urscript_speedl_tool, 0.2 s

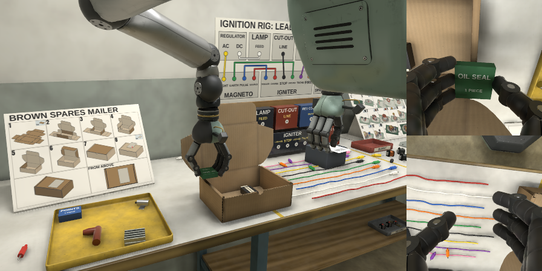R 369 238 814, 1 100 -1, -83 0 -56, 45, tips 0 -32 145, 23 31 147, 0 31 147, -23 31 147. L 11 299 765, -1 100 0, -93 -1 -36, 43, tips 0 31 145, 23 -30 147, 0 -30 147, -23 -29 146. Base. Camera 416, 0 25 97, 100 1 0

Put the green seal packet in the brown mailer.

speedl(in_tool([0.000, -0.004, 0.001, 0.00, 0.00, 0.00]), a=5) # right
rq_move(163) # right
set_thumb([0.000, 0.000, 0.000]) # right
set_index([0.000, 0.000, 0.000]) # right
set_middle([0.000, 0.000, 0.000]) # right
set_ring([0.000, 0.000, 0.000]) # right
speedl(in_tool([-0.044, -0.264, 0.022, 0.03, 0.00, -0.11]), a=5) # left
rq_move(199) # left
set_thumb([0.000, 0.000, 0.000]) # left
set_index([0.000, 0.000, 0.000]) # left
set_middle([0.000, 0.000, 0.000]) # left
set_ring([0.000, 0.000, 0.000]) # left
set_base([0.000, 0.000, 0.00])
